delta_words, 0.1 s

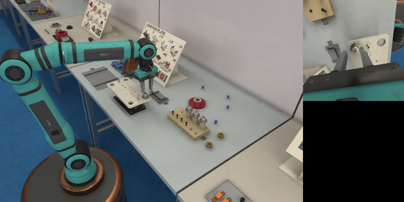R -28 710 1063, 1 100 0, -82 0 -57, 36. Base. Camera 1700, 0 59 80, 100 1 0

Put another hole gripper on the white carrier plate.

R right 52 up 18 near 21 tipaway 0 B500500500
